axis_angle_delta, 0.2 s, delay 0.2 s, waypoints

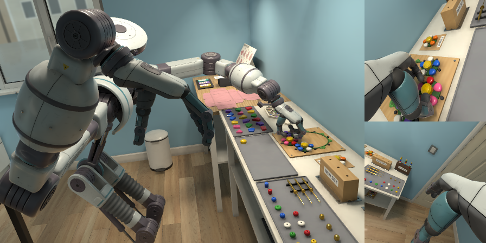R 475 -702 1299, 0 0 -100, 100 0 0, 119, tips 21 -14 152, 30 130 154, 6 130 155. L 850 85 883, -1 1 -100, -86 50 1, 19, tips 24 -31 133, 25 -86 135, 9 -54 93. Camera 611 -1231 1546, -19 91 -37, 98 15 -13

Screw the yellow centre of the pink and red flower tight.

right position: 0.1 0.1 0.0; rotation: 0.02 -0.09 1.00 0.2; thumb: 0.0 0.0 0.0; index: 0.0 0.0 0.0; middle: 0.0 0.0 0.0
left position: -0.2 0.0 0.0; rotation: 0.01 -0.01 1.00 35.1; gripper: 1.9; thumb: 0.1 0.0 0.0; index: 0.0 0.0 0.0; middle: 0.0 0.0 0.0
